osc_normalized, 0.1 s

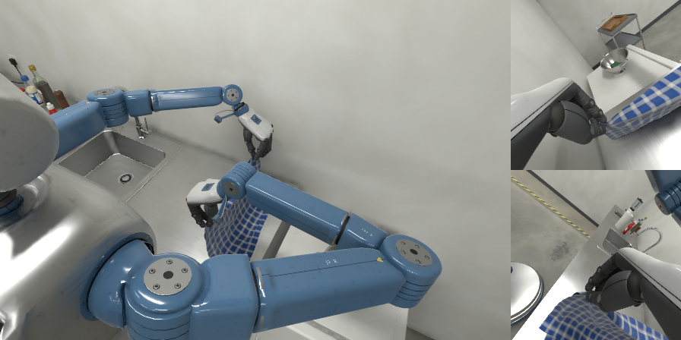R 424 -66 319, 0 -2 -100, 0 100 -2, 0, tips 26 56 177, 37 74 179, 10 66 177, -14 61 80, -31 60 72. L 808 -69 315, 0 -4 -100, 0 100 -4, 0, tips 22 -51 178, 36 -69 178, 12 -71 179, -14 -61 79, -31 -59 72. Camera -10 -437 1149, 63 29 -72, 45 -89 3

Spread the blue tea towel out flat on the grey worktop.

[0.004, 0.087, -0.068, -0.038, -0.001, 0.001, 1.00, 0.000, 0.000, 0.000, 0.000, 0.000, 0.000, 0.000, 0.000, 0.000, 0.000, 0.000, 0.000, 0.000, 0.000, 0.000, 0.003, 0.084, -0.066, -0.027, -0.002, -0.001, 1.00, 0.000, 0.000, 0.000, 0.000, 0.000, 0.000, 0.000, 0.000, 0.000, 0.000, 0.000, 0.000, 0.000, 0.000, 0.000]
